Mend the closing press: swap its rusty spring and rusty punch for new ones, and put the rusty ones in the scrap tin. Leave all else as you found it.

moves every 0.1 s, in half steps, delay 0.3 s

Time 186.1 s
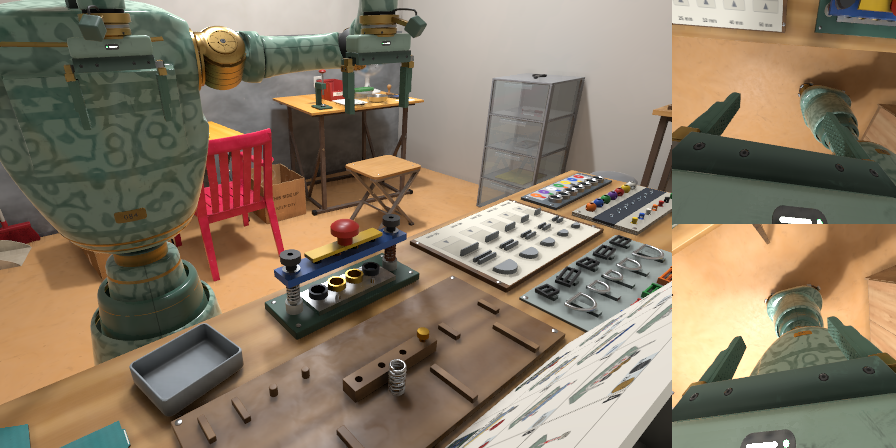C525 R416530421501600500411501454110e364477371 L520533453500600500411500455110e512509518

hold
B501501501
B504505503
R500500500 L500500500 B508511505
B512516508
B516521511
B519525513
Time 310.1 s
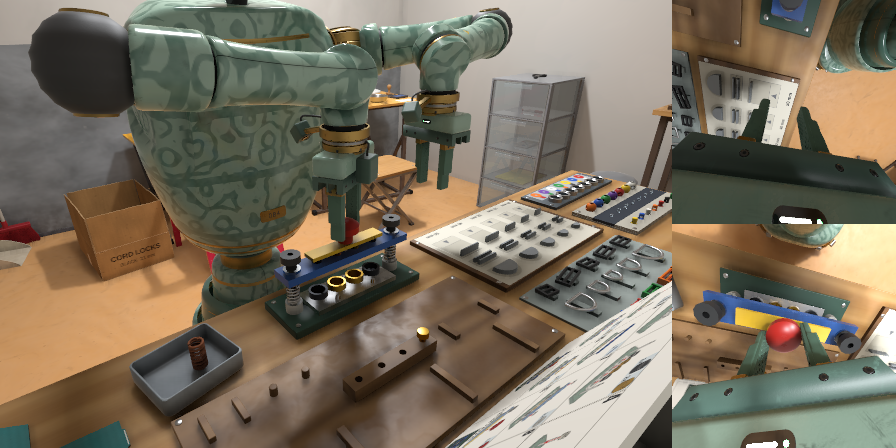C525 R503567392500600500526500597042e444502352 L543563429500600500441500581038e581501490

R498500498500388500500
R498500498500388500500
R498500498500386500500
R498500498500388500500
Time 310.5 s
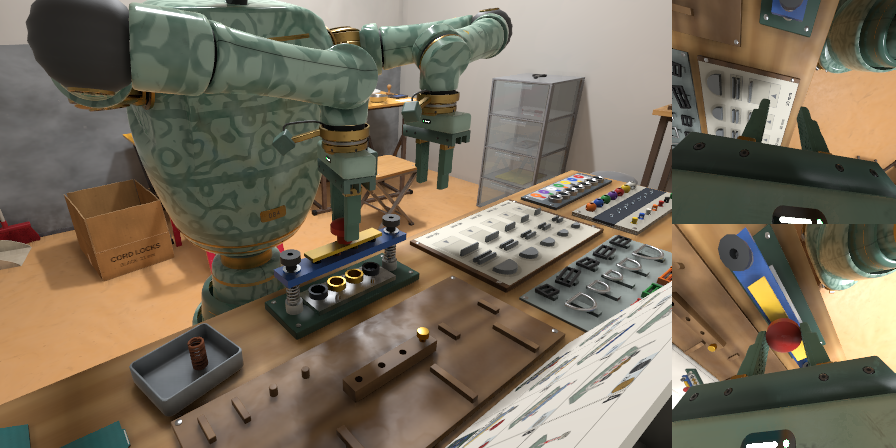C525 R503567392500600500447500585042e445497353 L543563429500600500441500581038e581501490

R498500498500388500500
R498500498500388500500
R498500498500386500500
R500500498500388500500
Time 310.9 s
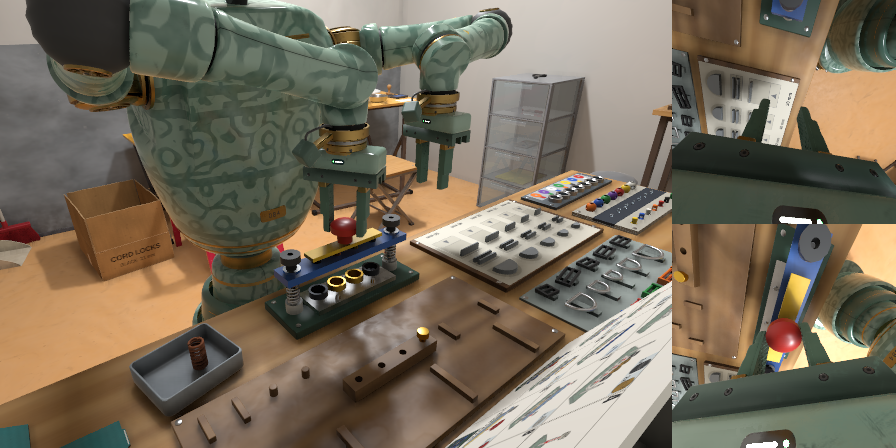C525 R503567392500600500402500519042e445493354 L543563429500600500441500581038e581501490

R500500498500388500500
R500500498500388500500
R500500500500394500500
R500500500500424500500
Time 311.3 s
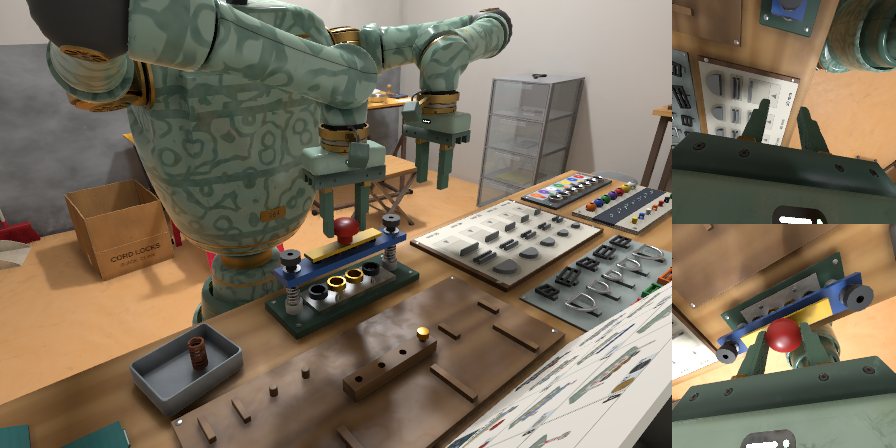C525 R503567392500600500413500450042e445490355 L543563429500600500441500581038e581501490

R500500500500458500512
hold
hold
hold
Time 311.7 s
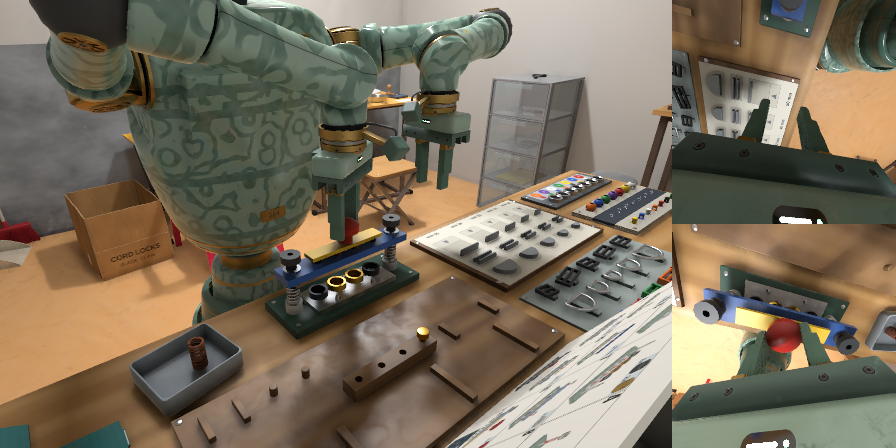C525 R503567392500600500460500408042e446488356 L543563429500600500441500581038e581501490

hold
R498500500
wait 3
R500498500498546500500
R500498500498592500500
R500500502500612500500
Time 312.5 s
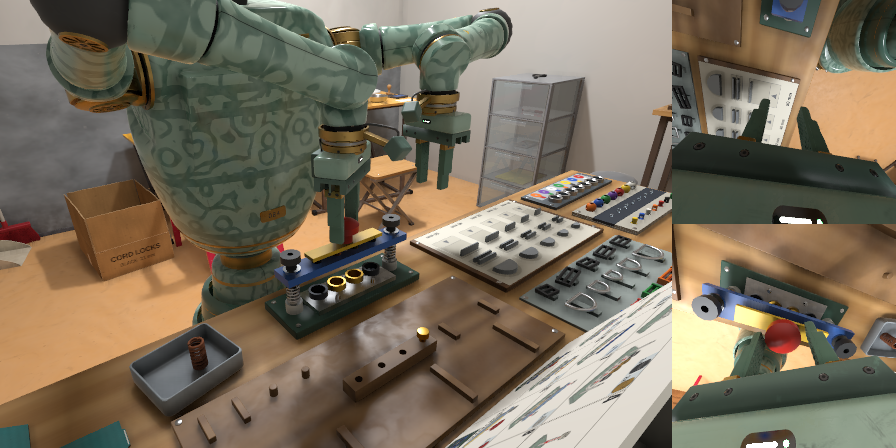C525 R503567391500600500464500407054e446488356 L543563429500600500441500581038e581501490

R498500500500614498500e497522492
R498500500498614500500
R498498500498614500500
R500498502498614500500
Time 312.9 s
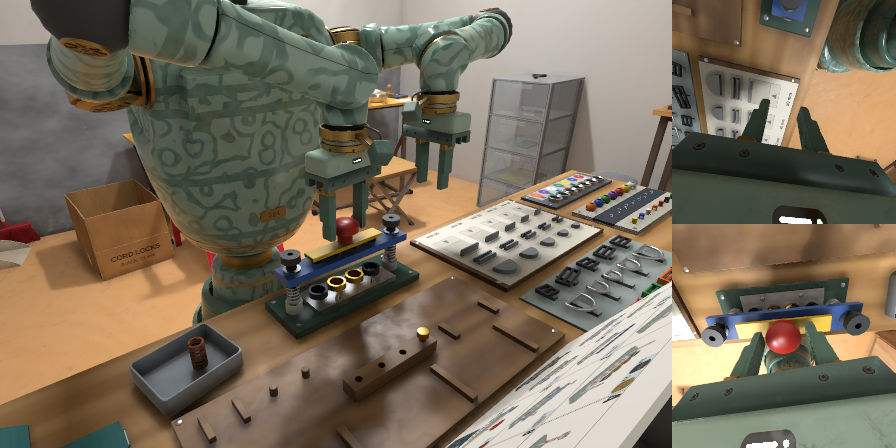C525 R503567392500600500416500446054e445491355 L543563429500600500441500581038e581501490

R500498502498614498500
R498500500500614500500
R500500500500614500500
R500500500498614500500
